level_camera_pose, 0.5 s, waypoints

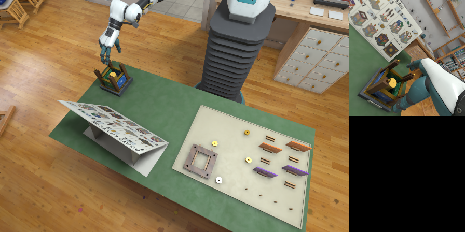R -349 634 702, -22 97 -11, -41 -20 -89, 96, tips 15 -12 123, 24 106 124, 6 106 126, -10 40 66, -21 39 59. Base. Camera 823, -3 88 47, 100 4 0
R413659425478597489459480411096t500500500i500500500m500500500r500500500l500500500 B500500500

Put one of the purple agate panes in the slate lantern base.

R413658426478597489459480411095t499500500 B504504535
